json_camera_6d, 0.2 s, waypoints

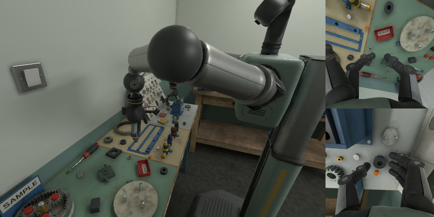R 82 -38 1344, -3 91 42, -98 -10 15, 43, tips 0 -32 145, 23 30 146, 0 29 146, -23 30 146. L -110 117 652, -2 91 41, -6 41 -91, 20, tips 0 19 145, 23 -102 129, 0 -18 147, -23 -102 129. Base. Camera 553, 3 -91 -42
{"right": {"position": [0.082, -0.038, 1.344], "rotation": [-0.183, 0.412, -0.893, -0.983, -0.102, 0.155], "gripper": 0.043, "thumb": [0.000, -0.032, 0.145], "index": [0.023, 0.030, 0.146], "middle": [0.000, 0.029, 0.146], "ring": [-0.023, 0.030, 0.146]}, "left": {"position": [-0.110, 0.117, 0.652], "rotation": [0.998, 0.046, -0.046, -0.060, 0.408, -0.911], "gripper": 0.020, "thumb": [0.000, 0.019, 0.145], "index": [0.023, -0.102, 0.129], "middle": [0.000, -0.018, 0.147], "ring": [-0.023, -0.102, 0.129]}, "base": [0.000, 0.000, 0.000]}

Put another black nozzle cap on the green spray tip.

{"right": {"position": [0.081, -0.034, 1.346], "rotation": [-0.183, 0.412, -0.893, -0.983, -0.101, 0.155], "gripper": 0.043, "thumb": [0.000, -0.031, 0.145], "index": [0.023, 0.028, 0.147], "middle": [0.000, 0.030, 0.146], "ring": [-0.023, 0.029, 0.146]}, "left": {"position": [-0.110, 0.117, 0.652], "rotation": [0.998, 0.039, -0.048, -0.059, 0.411, -0.910], "gripper": 0.020, "thumb": [0.000, 0.020, 0.146], "index": [0.023, -0.103, 0.130], "middle": [0.000, -0.018, 0.147], "ring": [-0.023, -0.102, 0.129]}, "base": [0.000, 0.001, 0.000]}
